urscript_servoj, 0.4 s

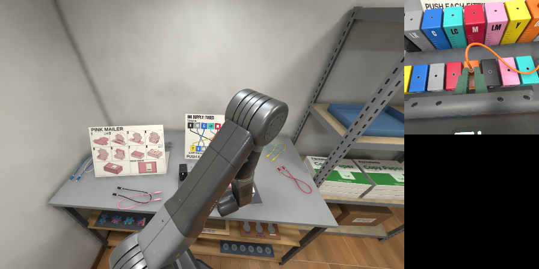R joints 90 55 111 110 39 -162, 214 -391 75, 60 -40 -70, -55 -83 0, 10. Torso joints 538. Base. Head -38 39. Camera -102 -55 791, 62 -48 -62, -61 -79 0
servoj([1.5739, 0.9543, 1.9441, 1.9180, 0.6893, -2.8246])
rq_move(233)
set_torso([0.538])
set_base([0.000, 0.000, 0.0000])
set_head([-0.6565, 0.6722])

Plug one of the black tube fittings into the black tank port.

servoj([1.5783, 0.9431, 1.9495, 1.9094, 0.6857, -2.8184])
rq_move(207)
set_base([0.000, 0.000, 0.0001])
